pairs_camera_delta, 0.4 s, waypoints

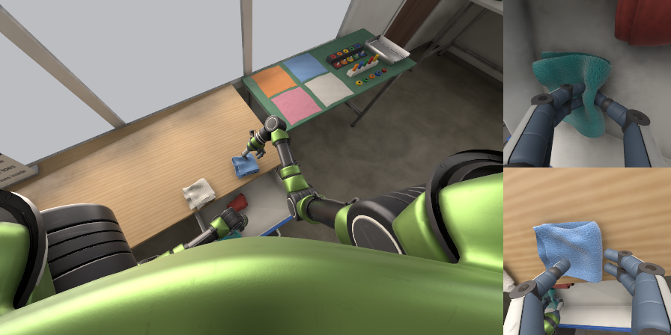R 3 -58 895, -16 46 87, 91 -27 31, 50, tips 0 -34 146, 12 33 147, -12 33 147. L -101 335 892, -33 60 73, 82 -20 54, 8, tips 0 15 144, 12 -10 146, -12 -11 146. Base. Head -5 66. Camera 1663, 0 -41 -91

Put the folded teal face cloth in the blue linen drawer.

R: position x=+0 y=+0 z=+0 grip=-1 thumb thumb_x=+0 thumb_y=+0 thumb_z=+0 index index_x=+0 index_y=+0 index_z=+0 middle middle_x=+0 middle_y=+0 middle_z=+0 | L: position x=+5 y=-1 z=+5 rotation rx=+0.1 ry=+0.6 rz=-0.2 grip=-8 thumb thumb_x=+0 thumb_y=-10 thumb_z=-3 index index_x=+0 index_y=+10 index_z=-4 middle middle_x=+0 middle_y=+8 middle_z=-3 | base forward=+0 left=+0 turn_left=+0.0 | head pan=+0.1 tilt=+0.0
